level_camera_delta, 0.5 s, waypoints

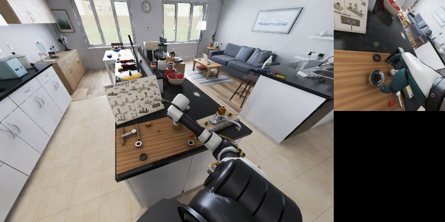R 90 518 578, 1 100 0, 31 -1 95, 75, tips 15 2 124, 24 92 125, 6 91 125, -10 41 66, -21 39 60. Base. Head -42 38. Camera 624, 0 63 78, 100 0 0

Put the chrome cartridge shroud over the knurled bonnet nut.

R486516493500491501499t500501500i500501500m500500500l500500499 B500500500
